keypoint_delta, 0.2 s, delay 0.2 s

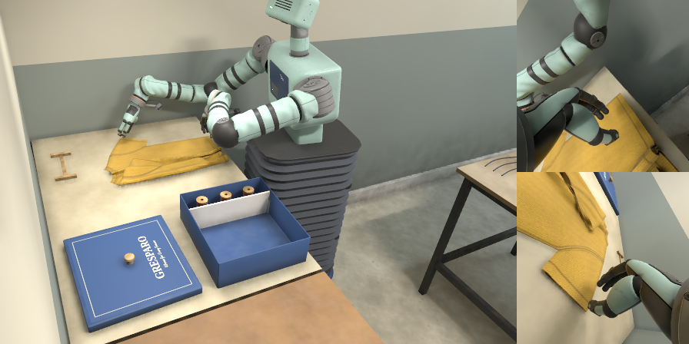R -455 884 1561, -34 94 3, -22 -5 -97, 27, tips 13 20 104, 17 59 105, 3 60 105. L -125 851 1551, 0 100 0, 53 0 -85, 30, tips 12 -18 105, 18 -60 106, 3 -60 105. Base. Camera 923, 5 55 83, 100 -8 0

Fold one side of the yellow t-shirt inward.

R500506500500499496502499505t500500500i500497500m500498501 L492508533493500510506500490t501492499i500508499m500503499 B500500500
